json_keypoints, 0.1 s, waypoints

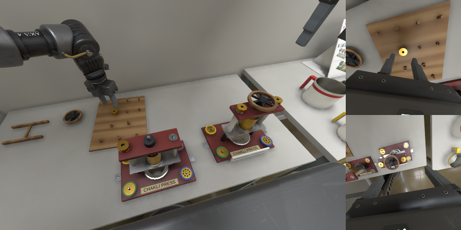R 358 -427 409, 0 0 -100, 0 -100 0, 110. L 617 152 83, 0 0 -100, -50 -87 0, 45. Base. Camera 124 -18 537, 61 -15 -78, -24 -97 0
{"right": {"points": [357.5, -427.5, 529.4, 357.5, -362.4, 409.5, 357.5, -492.4, 409.4]}, "left": {"points": [617.1, 152.3, 203.0, 600.6, 123.9, 83.1, 633.0, 179.9, 82.9]}, "base": [0.0, 0.0, 0.000]}

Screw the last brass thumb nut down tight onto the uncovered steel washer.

{"right": {"points": [357.6, -427.5, 529.3, 357.6, -362.5, 409.3, 357.6, -492.5, 409.3]}, "left": {"points": [618.2, 151.5, 152.9, 601.3, 123.6, 32.9, 634.2, 179.3, 32.8]}, "base": [-0.2, 0.0, 0.000]}
